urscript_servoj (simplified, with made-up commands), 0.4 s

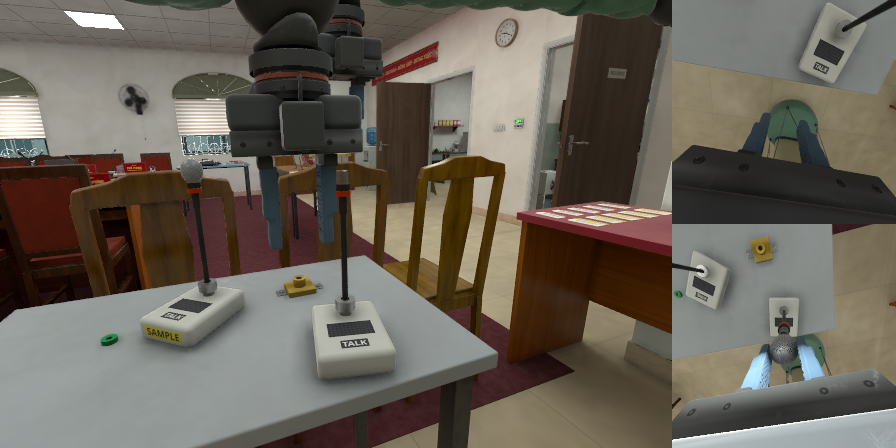R joints 117 19 -94 100 115 -90 -105, 667 104 331, 0 0 -100, 8 -100 0, 35. L joints 131 55 -113 137 114 -83 76, 499 199 234, 0 0 -100, 0 -100 0, 38. Torso joints 497. Camera 205 247 316, 93 -27 -25, -28 -96 -3
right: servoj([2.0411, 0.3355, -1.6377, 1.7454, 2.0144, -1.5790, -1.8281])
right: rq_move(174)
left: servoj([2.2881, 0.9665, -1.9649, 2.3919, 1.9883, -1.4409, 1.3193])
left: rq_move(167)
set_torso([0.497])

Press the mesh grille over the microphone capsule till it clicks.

right: servoj([2.0320, 0.3377, -1.6393, 1.7554, 2.0089, -1.5725, -1.8206])
right: rq_move(200)
